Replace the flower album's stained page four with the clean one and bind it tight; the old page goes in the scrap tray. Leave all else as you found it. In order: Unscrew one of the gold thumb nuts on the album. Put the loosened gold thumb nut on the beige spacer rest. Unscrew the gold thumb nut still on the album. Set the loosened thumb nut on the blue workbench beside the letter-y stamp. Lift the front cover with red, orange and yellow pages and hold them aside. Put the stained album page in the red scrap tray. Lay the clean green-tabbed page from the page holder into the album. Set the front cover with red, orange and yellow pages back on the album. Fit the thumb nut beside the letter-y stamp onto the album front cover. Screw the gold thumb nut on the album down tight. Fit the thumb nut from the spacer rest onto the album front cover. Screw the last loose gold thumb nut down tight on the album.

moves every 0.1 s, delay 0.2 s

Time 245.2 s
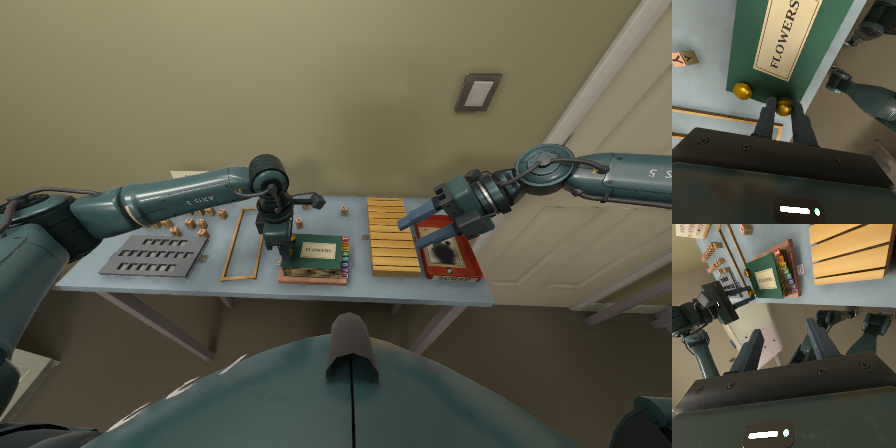C546 R534586325429571505570571495060e622526268 L469612334500600500506500400023e400559303 E503546

L499502500
L500502500
L500504500
L500505500
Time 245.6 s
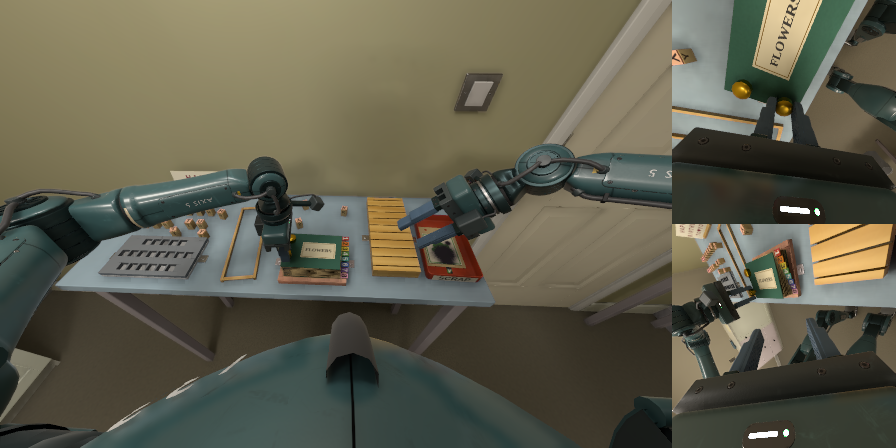C546 R534586325429571505570571495060e622526268 L468613334500600500507500400023e399559303 E503546

L500504500
L500502500
L500501500
hold
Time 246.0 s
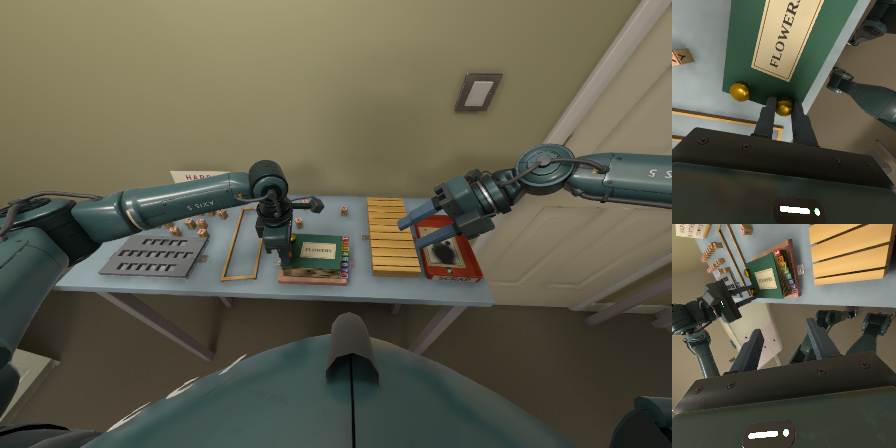C546 R534586325429571505570571495060e622526268 L468615334500600500507500400023e399560302 E503546

hold
L500500500500499500507
L500501500
L500501500500512500500
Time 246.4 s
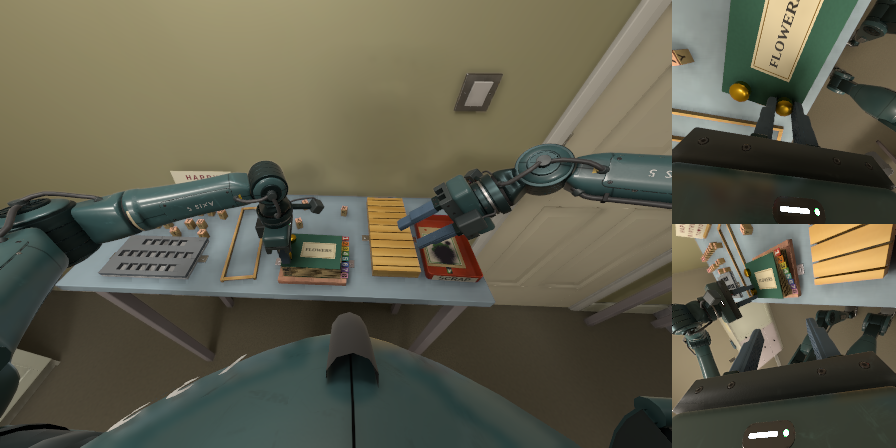C546 R534586325429571505570571495060e622526268 L468615334501600500507500400023e399560302 E503546

L500501500499535500500
L500500500499551500500
L500501500499557500500
L500501500499558500500
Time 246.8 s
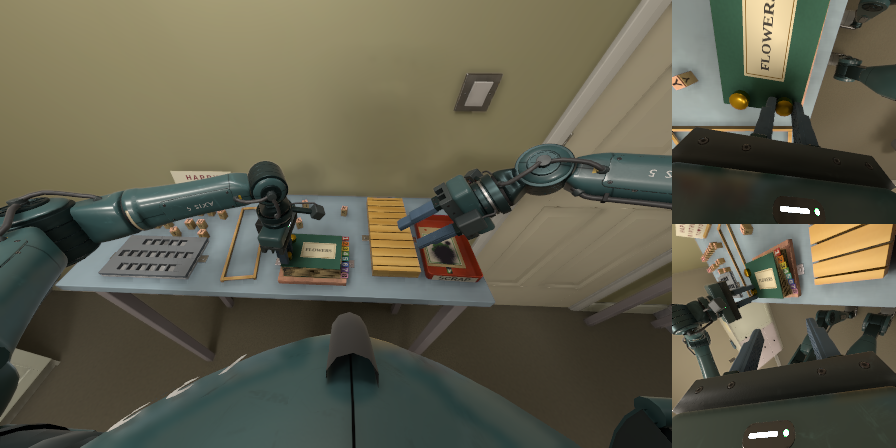C546 R534586325429571505570571495060e622526268 L468615334501600500476500403023e399559302 E503546

L500500500499558500500e500492502
L500500500500558500500
L500500500500558500500
L500500500499558500500
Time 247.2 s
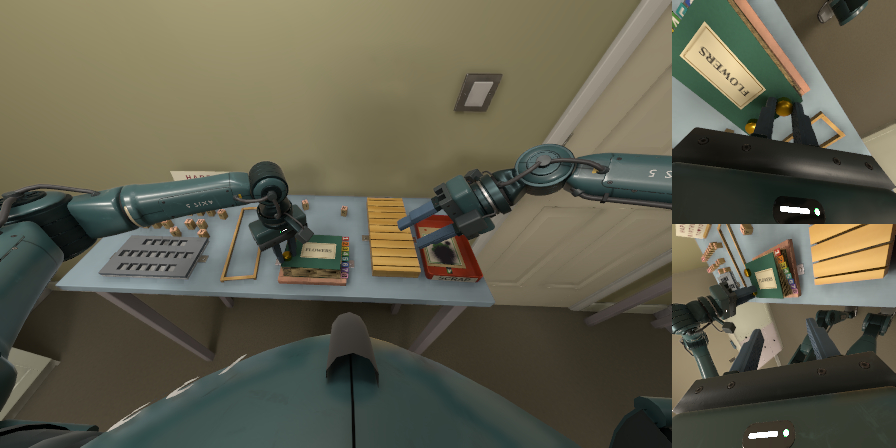C546 R534586325429571505570571495060e622526268 L468615334500600500412500452023e399557303 E503546

L500500500499557500500
L500500500500558500500
L500500500500558500500
L500500500499558499500
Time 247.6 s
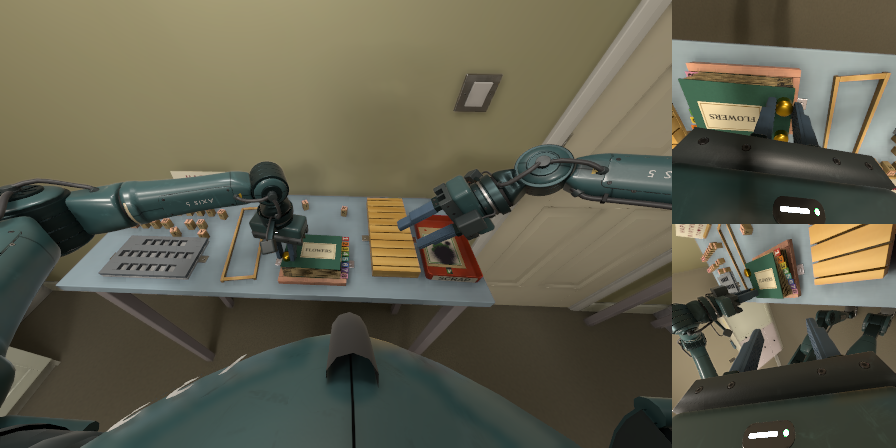C546 R534586325429571505570571495060e622526268 L468616334500600500405500532023e399555304 E503546

L500500500499558499500e499493501
L500500500499558499500
L500501500499558500500
L500501500499558499500
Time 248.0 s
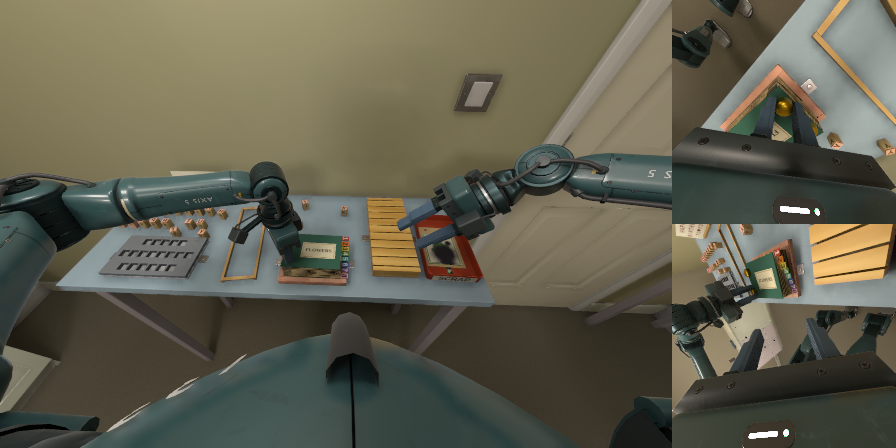C546 R534586325429571505570571495060e622526268 L468615334500600500460500592023e399553304 E503546

L500501500499558499500
L500500500499557499500
L500500500499557500500
L500500500499558500500e501492502
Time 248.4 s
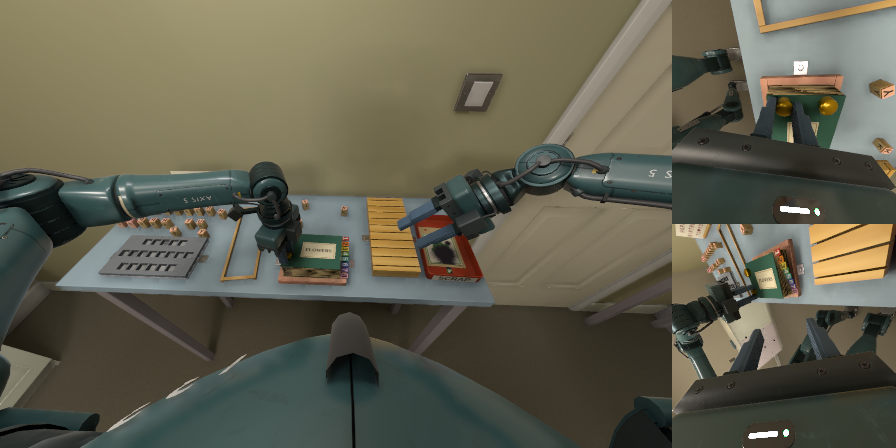C546 R534586325429571505570571495060e622526268 L468615334500600500540500592023e399552304 E503546

L500501500500558500500
L500501500500558500500
L500500500499558500500
L500500500499558500500
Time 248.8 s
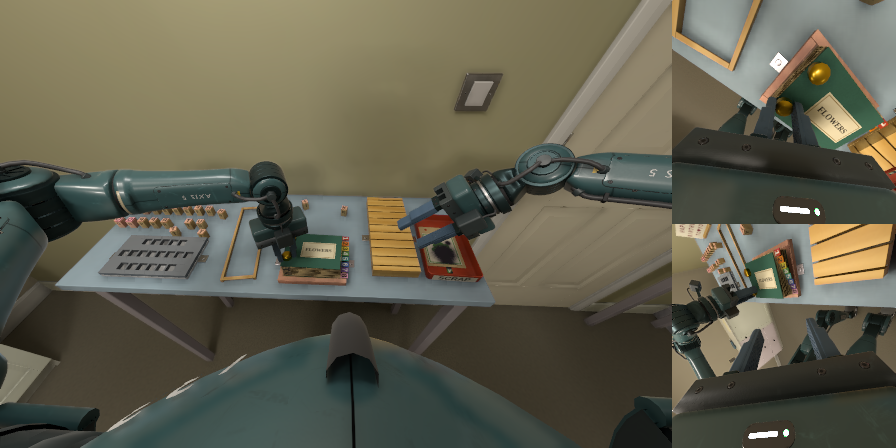C546 R534586325429571505570571495060e622526268 L468615334500600500594499533023e399549305 E503546

L500500500499558500500
L500500500500558500500
L500500500499558499500
L500500500500546500510
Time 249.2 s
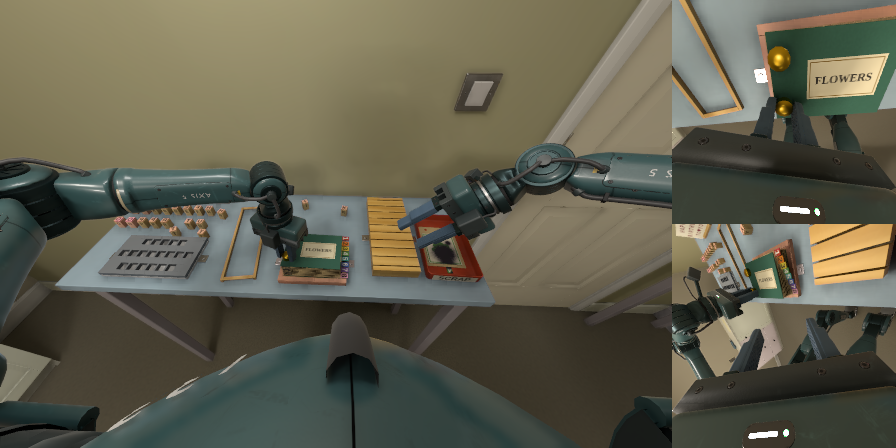C546 R534586325429571505570571495060e622526268 L468615334500600500588500452023e400548305 E503546

L500499500500524500508
L500499500500494500500
L500499501500466500500e500499500
L500500500500448500500
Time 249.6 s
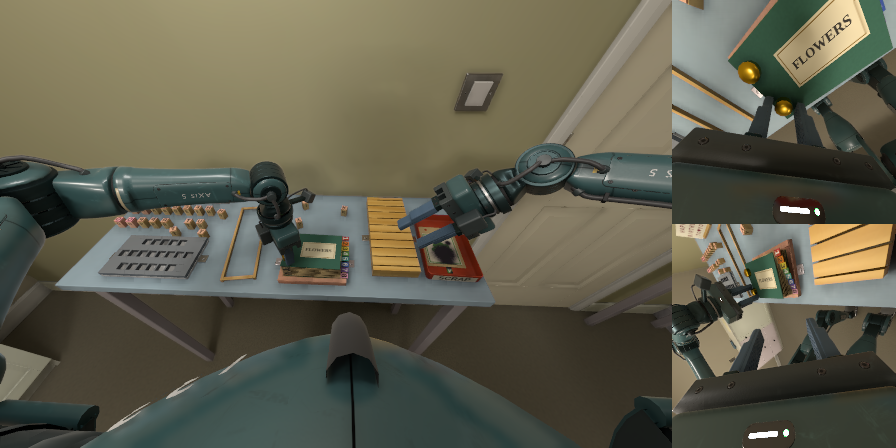C546 R534586325429571505570571495060e622526268 L468615334500600500553500415031e400547305 E503546

L500500500500442500500
L500501500500442500500
L500500500500442500500
L500500500500441500500e500501500
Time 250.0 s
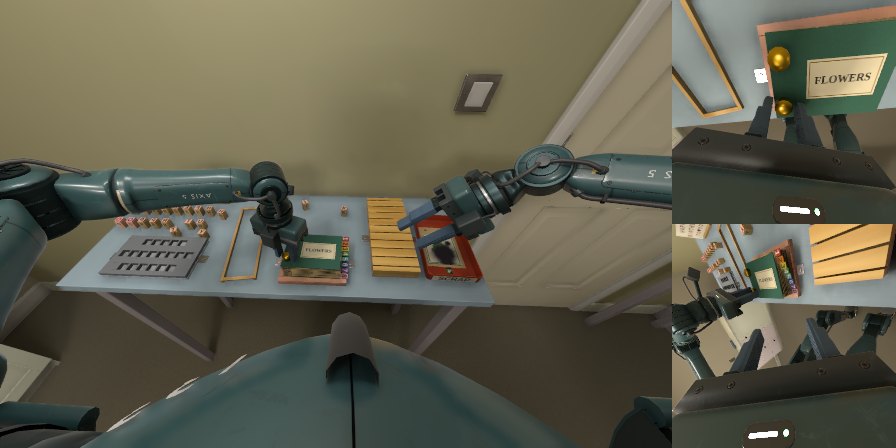C546 R534586325429571505570571495060e622526268 L468615334500600500596500471031e399548305 E503546

L500500500501441501500
L500500500501442501500
L500500500500442500500
L499500500500442500500
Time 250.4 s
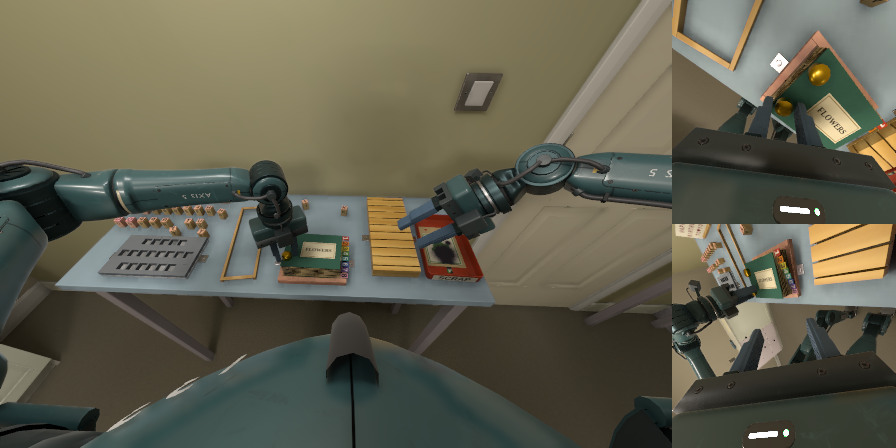C546 R534586325429571505570571495060e622526268 L468615334500600500585500552031e399549305 E503546

L500500500500442500500
L500500499500442500500
L500500500500441500500
L500500500501441501500e500500500
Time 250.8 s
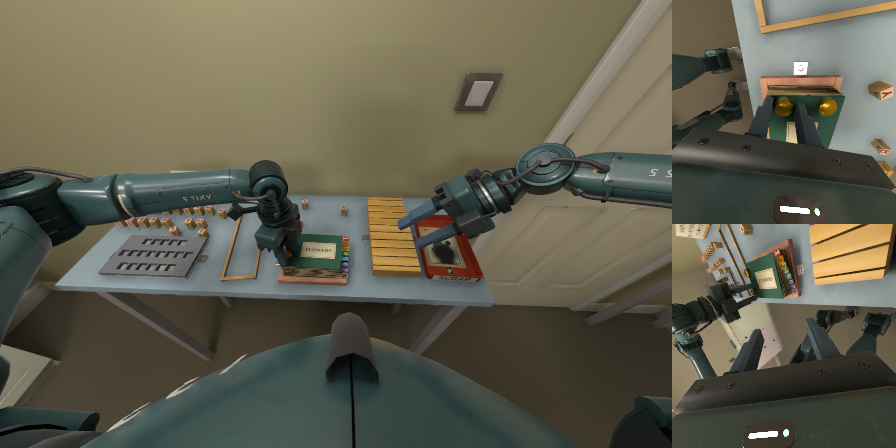C546 R534586325429571505570571495060e622526268 L468615334501600500519500598031e399551304 E503546

L500501500501442501500
L500500500500442501500
L500500500500442500500
L500500500500442500500
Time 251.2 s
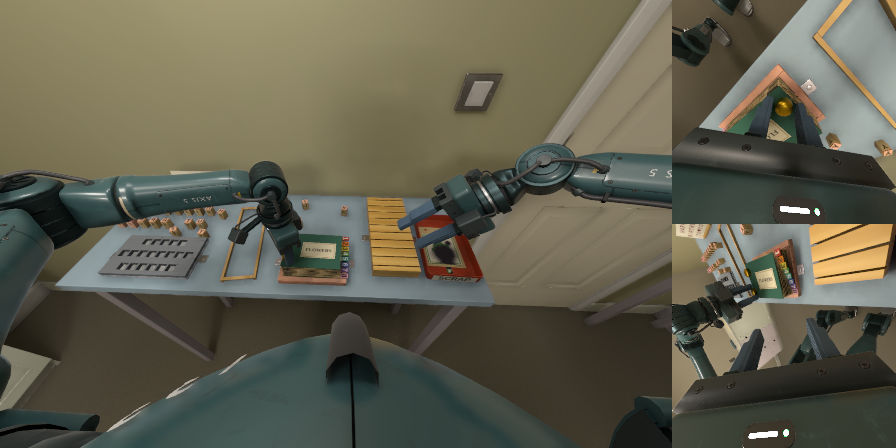C546 R534586325429571505570571495060e622526268 L468615334500600500440500580031e399552304 E503546

L500500500501442500500
L500500500500442501500
L500500500500442501500
L500500500500441500500e500503499
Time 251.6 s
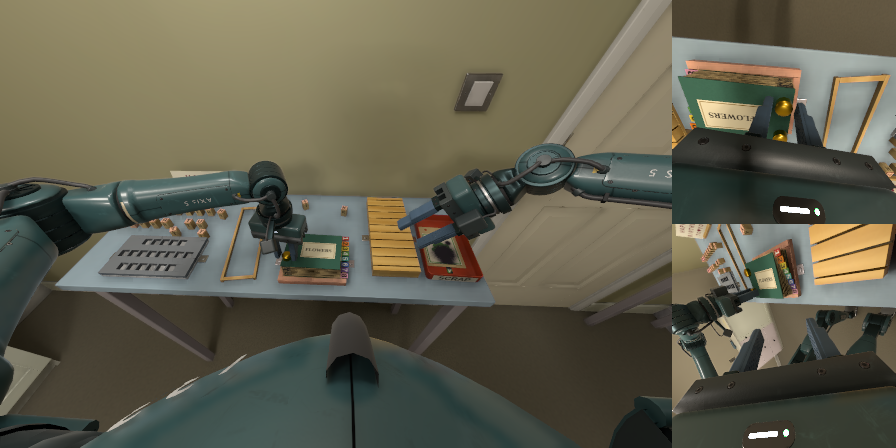C546 R534586325429571505570571495060e622526268 L468615334501600500400500510031e399555303 E503546

L501500500501441500500
L500500500501442501500
L500500500500442501500
L500500500500442500500
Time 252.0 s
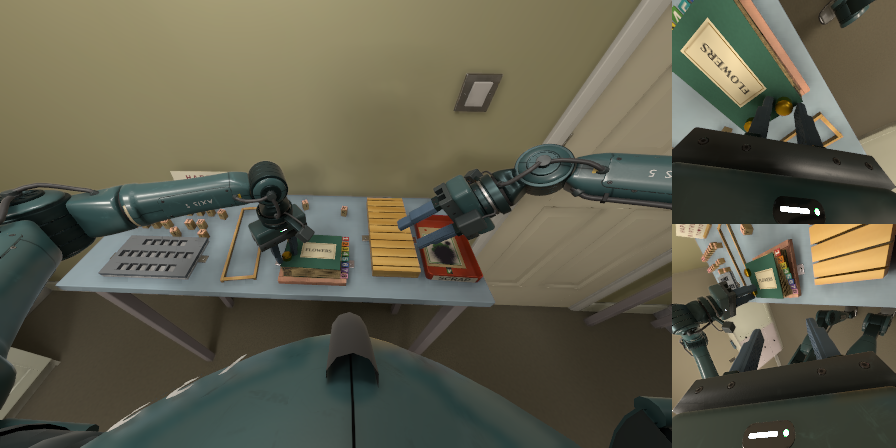C546 R534586325429571505570571495060e622526268 L468615334500600500426501432031e399557303 E503546

L500500500500442500500
L500500500500454500500e501502500
L500500500500476500500
L500500500
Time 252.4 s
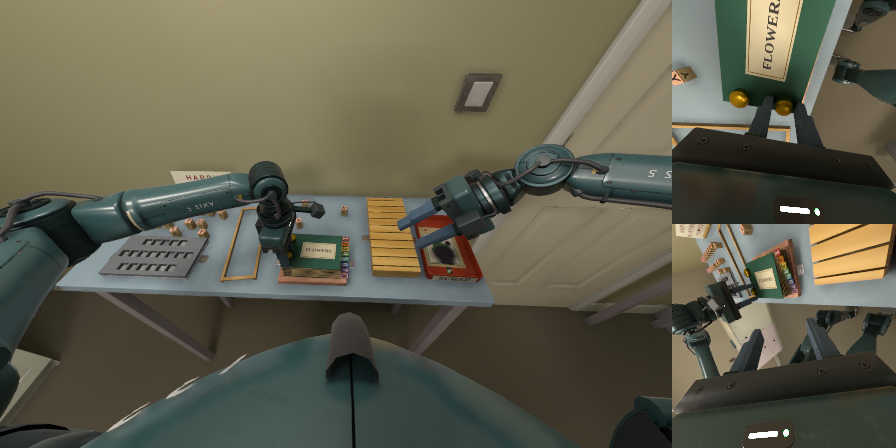C546 R534586325429571505570571495060e622526268 L468615334500600500499500400031e399560302 E503546

hold
hold
L500501500500500500489
L500501500500504500500
L500501500500523500500
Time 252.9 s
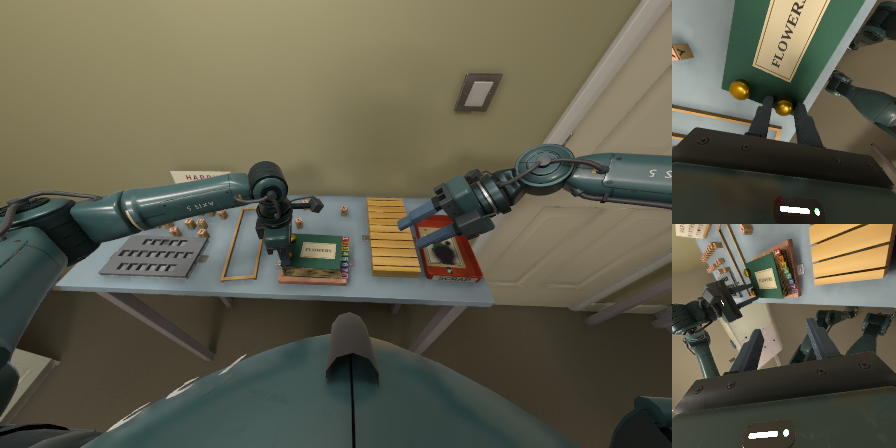C546 R534586325429571505570571495060e622526268 L468615334501600500511500401031e399559302 E503546

L500501500500544500500
L500501500500556500500
L500501500500558500500
L500501500499558500500
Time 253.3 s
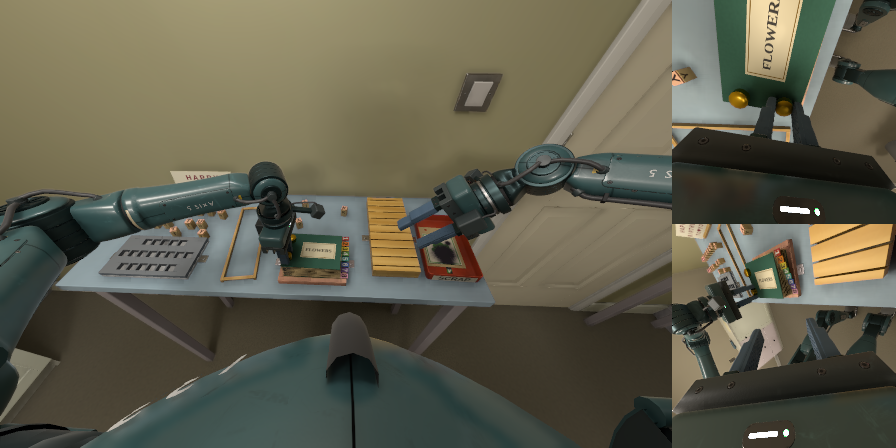C546 R534586325429571505570571495060e622526268 L468615334500600500480500402023e399559303 E503546

L500501500499559500500
L500501500500559500500
L500501500500558500500e500492502
L500501500499558500500
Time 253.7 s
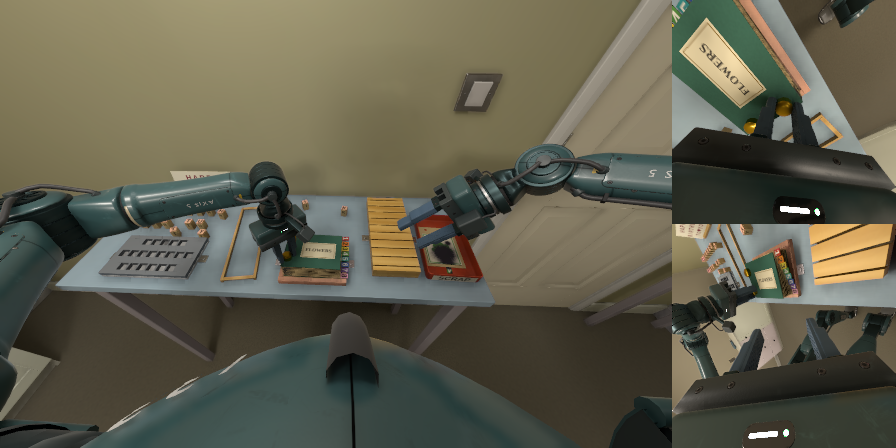C546 R534586325429571505570571495060e622526268 L468616334500600500414500449023e399557303 E503546

L500501500499558500500
L500501500499558499500
L500501500499558499500
L500501500500559499500
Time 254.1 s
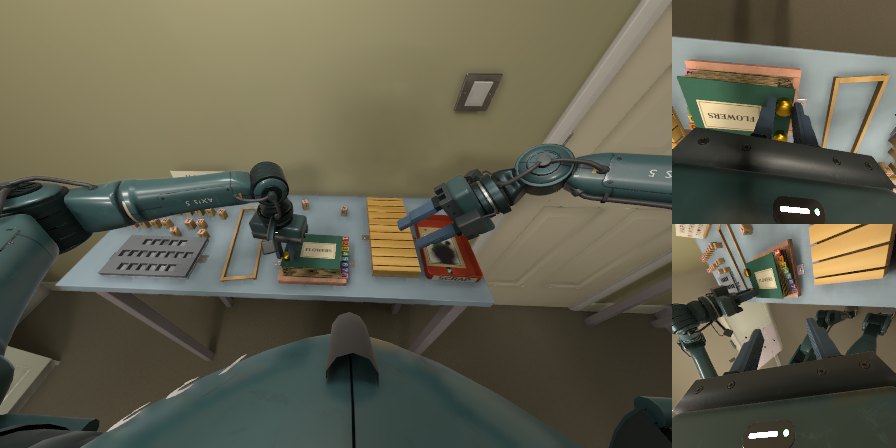C546 R534586325429571505570571495060e622526268 L468615334500600500405500530023e399554304 E503546

L500500500500559499500
L500500500499558500500
L500500500499558500500
L500501500499558500500e499492501
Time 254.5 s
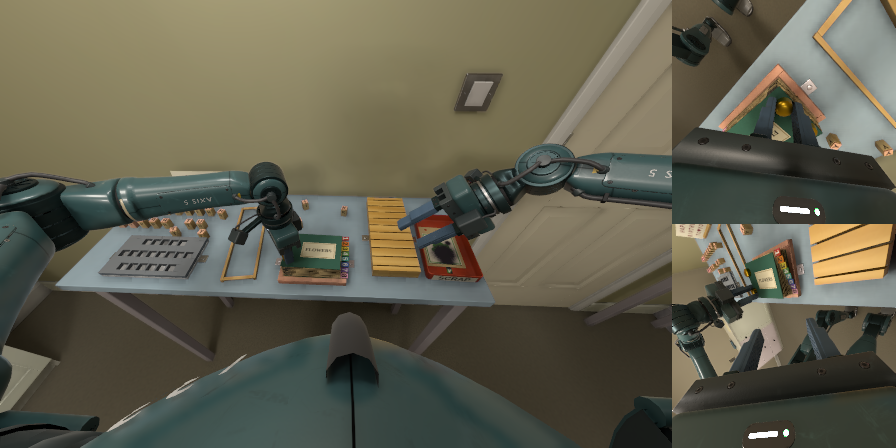C546 R534586325429571505570571495060e622526268 L468616334500600501458500591023e399553304 E503546

L500501500499558500500
L500500500499558500500
L500500500499559500500
L500500500499559500500
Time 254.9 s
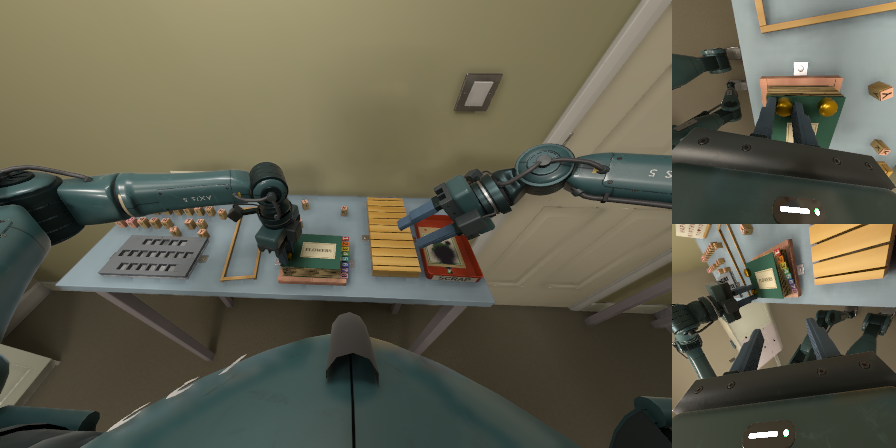C546 R534586325429571505570571495060e622526268 L468616334500600501539499592023e399550305 E503546

L500500500499558500500
L500500500499558500500
L500500500499558500500
L500500500500558500500
